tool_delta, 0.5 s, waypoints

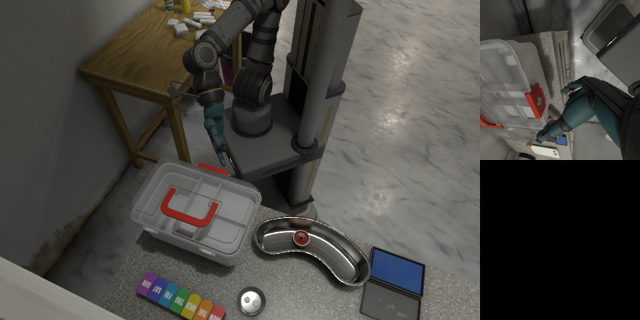R -50 574 443, 26 14 -95, 7 98 17, 58, tips 13 -10 103, 13 85 105, 6 37 62. Camera 699, -1 80 59, 100 1 0

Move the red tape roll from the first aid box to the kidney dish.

R476397469500500500503t500499500i500504499m500500500
